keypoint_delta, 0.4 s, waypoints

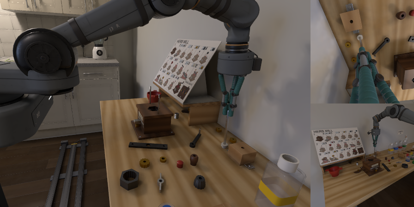R 262 231 553, 8 100 2, -66 7 -74, 7. Base. Camera 381, 1 36 93, 100 -4 0

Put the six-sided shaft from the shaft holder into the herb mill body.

R477500487474502491482498501
